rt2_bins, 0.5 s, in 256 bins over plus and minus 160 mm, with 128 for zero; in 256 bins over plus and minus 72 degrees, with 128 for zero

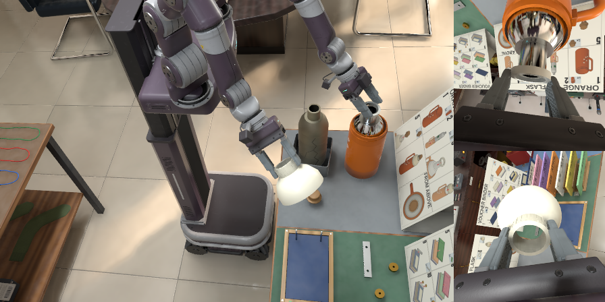R 354 -429 459, 57 -47 -68, -82 -33 -46, 55. L 591 -91 321, 60 -30 -74, 47 88 1, 55. Base. Camera 423 -1042 1344, -20 58 -79, 98 16 -13

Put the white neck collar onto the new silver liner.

0 128 128 128 128 128 128 146 127 128 120 123 117 128 145 128 128 128
